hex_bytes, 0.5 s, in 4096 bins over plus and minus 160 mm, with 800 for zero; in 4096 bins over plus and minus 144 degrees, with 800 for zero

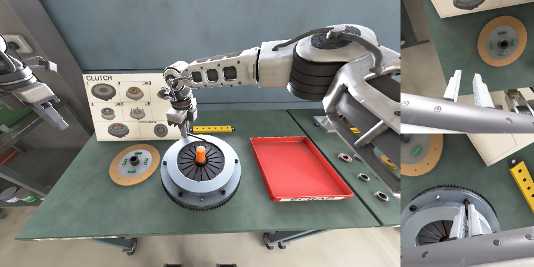R -57 350 354, 0 100 0, 40 0 92, 5. L -419 258 298, 0 100 0, 94 0 -34, 24. Base. Head 0 45. Camera 491, 0 71 71, 100 0 0

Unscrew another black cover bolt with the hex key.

82583B7FE8037FE4C1FF2800800800800800800C8D800800800800800
